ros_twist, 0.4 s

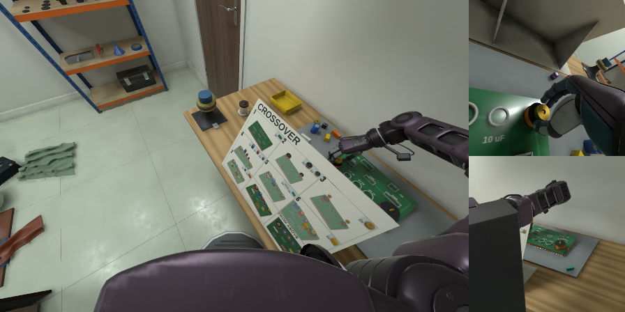R 424 -395 66, 0 1 -100, 7 100 1, 30, tips 12 18 104, 20 60 106, 5 61 105, -9 34 56, -18 33 50. Base. Camera 120 -4 570, 54 0 -84, 0 -100 0

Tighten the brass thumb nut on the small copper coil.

twist: {linear: {x: 0.000, y: 0.000, z: -0.001}, angular: {x: 0.00, y: 0.00, z: 0.00}}
gripper: {position: 0.021}
thumb: {thumb_x: 0.000, thumb_y: 0.010, thumb_z: 0.000}
index: {index_x: 0.000, index_y: -0.015, index_z: 0.000}
middle: {middle_x: 0.000, middle_y: -0.013, middle_z: 0.000}
ring: {ring_x: 0.000, ring_y: 0.000, ring_z: 0.000}
little: {little_x: 0.000, little_y: 0.000, little_z: 0.000}
cmd_vel: {linear: {x: 0.000, y: 0.000}, angular: {z: 0.000}}
